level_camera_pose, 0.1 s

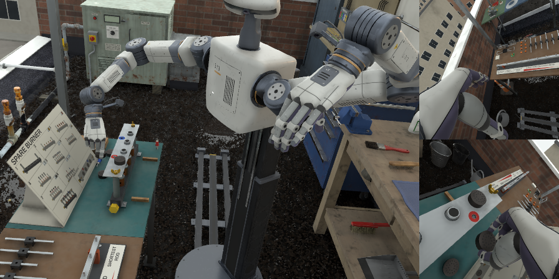R -342 826 1204, -1 100 0, 32 1 -95, 22, tips 15 21 124, 15 72 125, 6 44 64, -10 41 57, -22 41 51. L 205 337 612, 0 100 0, 84 0 54, 96, tips 15 12 123, 21 -106 124, 4 -106 125, -13 -107 122, -28 -104 102. Base. Camera 1832, 5 52 86, 99 -10 0
R414706551499600500532501405022t500500500i500500500m500500500r500500500l500500500 L551584403500600500584500554096t500500500i500500500m500500500r500500500l500500500 B500500500

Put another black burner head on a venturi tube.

R421700553499600500532501405006t501517496i502483496m500500499r499501499l500500499
